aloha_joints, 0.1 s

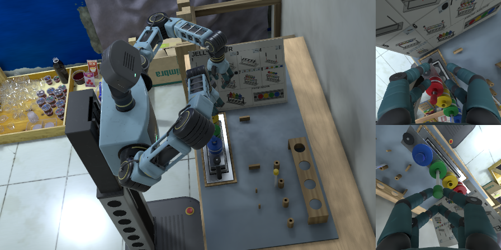R joints 134 5 -107 108 -59 59 138, 339 94 305, 15 16 -98, -70 71 1, 13, tips 18 -15 130, 19 14 130, -19 5 127, -19 -6 128. L joints 68 73 -60 125 -90 101 20, 386 283 239, 0 0 -100, 86 -51 0, 29, tips 19 23 131, 19 -23 131, -19 -22 131, -19 23 131. Torso joints 742. Base. Camera 335 -988 1601, -6 62 -79, 99 -8 -14
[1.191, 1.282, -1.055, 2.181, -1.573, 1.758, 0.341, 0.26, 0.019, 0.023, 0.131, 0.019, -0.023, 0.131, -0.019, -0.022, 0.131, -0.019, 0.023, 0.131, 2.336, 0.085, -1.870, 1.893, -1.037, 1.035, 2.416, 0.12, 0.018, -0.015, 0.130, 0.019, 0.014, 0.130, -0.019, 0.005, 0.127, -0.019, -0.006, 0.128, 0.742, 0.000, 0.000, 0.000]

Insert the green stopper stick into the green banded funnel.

[1.191, 1.282, -1.055, 2.180, -1.574, 1.758, 0.340, 0.26, 0.019, 0.023, 0.131, 0.019, -0.023, 0.131, -0.019, -0.022, 0.131, -0.019, 0.022, 0.131, 2.307, 0.049, -1.939, 1.931, -1.102, 0.939, 2.466, 0.00, 0.018, 0.000, 0.124, 0.019, -0.009, 0.119, -0.019, -0.007, 0.121, -0.019, 0.007, 0.121, 0.742, 0.000, 0.000, 0.000]
